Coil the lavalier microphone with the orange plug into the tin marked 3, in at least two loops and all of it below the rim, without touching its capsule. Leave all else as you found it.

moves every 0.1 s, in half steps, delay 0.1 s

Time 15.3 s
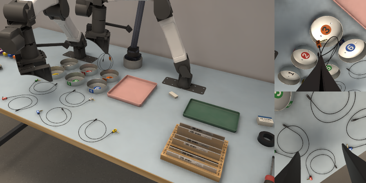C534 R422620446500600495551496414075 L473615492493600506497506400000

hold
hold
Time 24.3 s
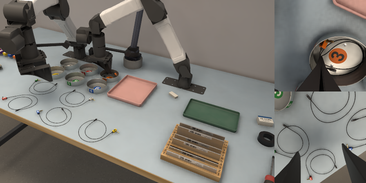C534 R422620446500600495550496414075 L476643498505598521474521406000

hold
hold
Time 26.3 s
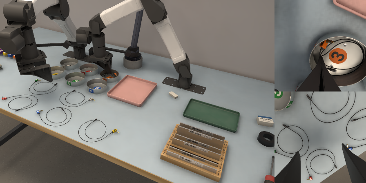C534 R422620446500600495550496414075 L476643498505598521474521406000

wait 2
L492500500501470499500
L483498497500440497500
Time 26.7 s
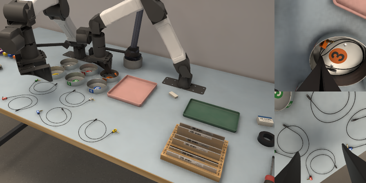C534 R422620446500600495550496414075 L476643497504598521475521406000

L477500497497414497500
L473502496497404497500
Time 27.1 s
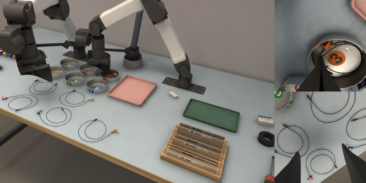C534 R422620446500600495550496414075 L474643496500598521511521403000

hold
hold
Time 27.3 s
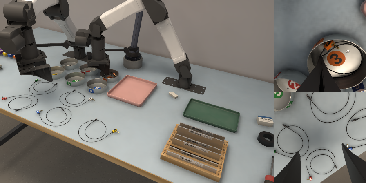C534 R422620446500600495550496414075 L473643496498598520521520404000

L493498502
hold
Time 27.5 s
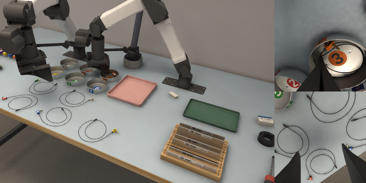C534 R422620446500600495550496414075 L473643497497598520523520405000

hold
hold
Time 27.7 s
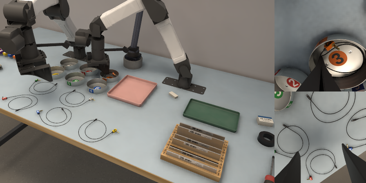C534 R422620446500600495550496414075 L473643497497598520523520405000

hold
hold
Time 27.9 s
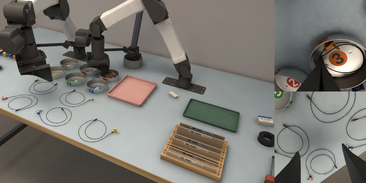C534 R422620446500600495550496414075 L473643497497598520524520405000

hold
hold
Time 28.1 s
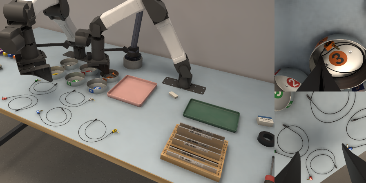C534 R422620446500600495550496414075 L473643497497598520524520405000

L499498496500498503513
L498498493
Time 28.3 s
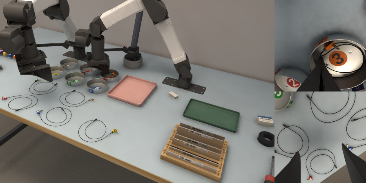C534 R422620446500600495550496414075 L472643497497598520524520405000

hold
L498498493
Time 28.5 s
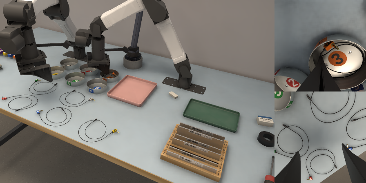C534 R422620446500600495550496414075 L473643496497598520524520405000

L497492494
L499482496
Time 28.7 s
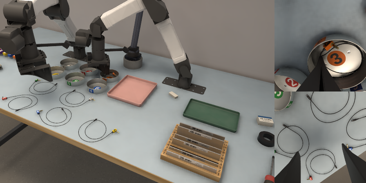C534 R422620446500600495550496414075 L473643496497598520525520405008

L497464497
L499440496496500501500
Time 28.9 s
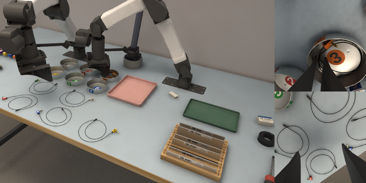C534 R422620446500600495550496414075 L472642496496598520525521405013

L511404489486500500500
L529376481475500497500
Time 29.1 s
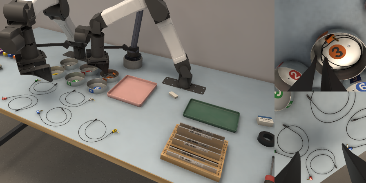C534 R422620446500600495550496414075 L471636496493598519524520405013

L548368474467500496500
L560382472469498492500
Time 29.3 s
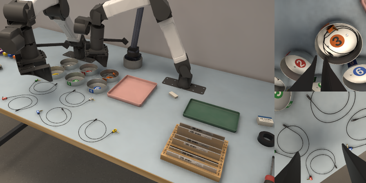C534 R422620446500600495550496414075 L471626495490599514522516404013

L559420474474496489500
hold
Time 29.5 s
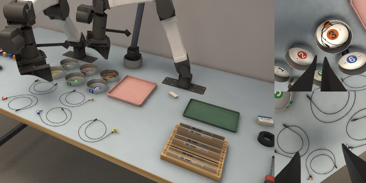C534 R422620446500600495550496414075 L474618493490599507522509403013

L531482485489496489500
L518492490
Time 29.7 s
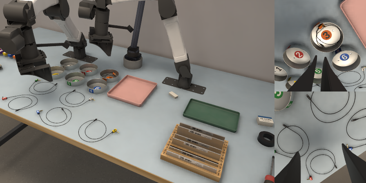C534 R422620446500600495550496414075 L477616492493600504523506403013

hold
hold
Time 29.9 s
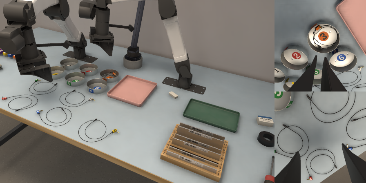C534 R422620446500600495550496414075 L478616492494600503523504403013

hold
hold
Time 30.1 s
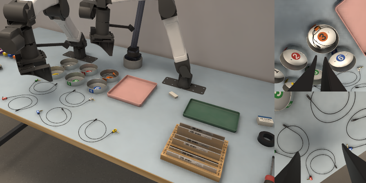C534 R422620446500600495550496414075 L478616492495600503523504403013

hold
hold
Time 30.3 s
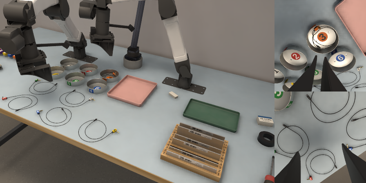C534 R422620446500600495550496414075 L478616492495600503523504403013

hold
hold
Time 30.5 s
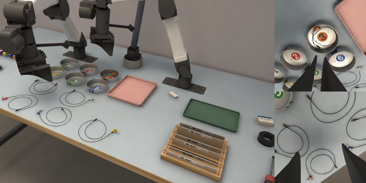C534 R422620446500600495550496414075 L478616492495600503523504403013

hold
hold
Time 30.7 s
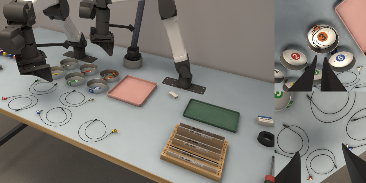C534 R422620446500600495550496414075 L478616492495600503523504403013

hold
hold
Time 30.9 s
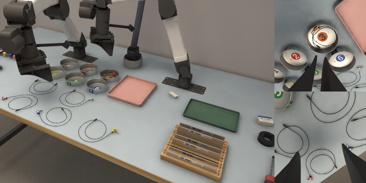C534 R422620446500600495550496414075 L478616492495600503523504403013

hold
hold
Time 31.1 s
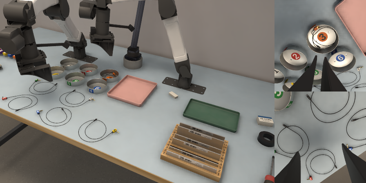C534 R422620446500600495550496414075 L478616492495600503523504403013

hold
hold
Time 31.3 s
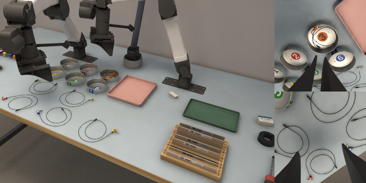C534 R422620446500600495550496414075 L478616492495600503523504403013

hold
hold
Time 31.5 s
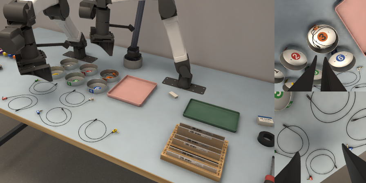C534 R422620446500600495550496414075 L478616492495600503523504403013

hold
hold
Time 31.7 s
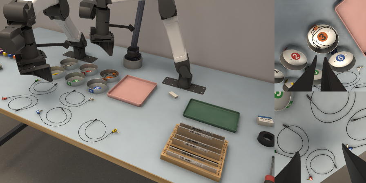C534 R422620446500600495550496414075 L478616492495600503523504403013

hold
hold
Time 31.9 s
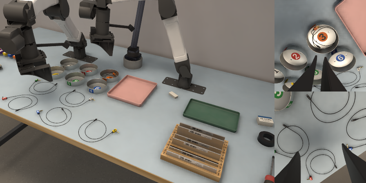C534 R422620446500600495550496414075 L478616492495600503523504403013

hold
hold
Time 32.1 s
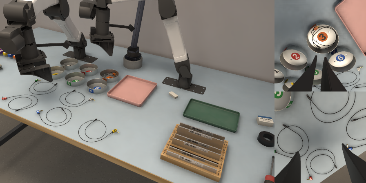C534 R422620446500600495550496414075 L478616492495600503523504403013

hold
hold
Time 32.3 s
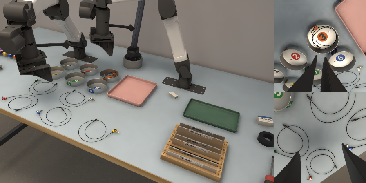C534 R422620446500600495550496414075 L478616492495600503523504403013

done
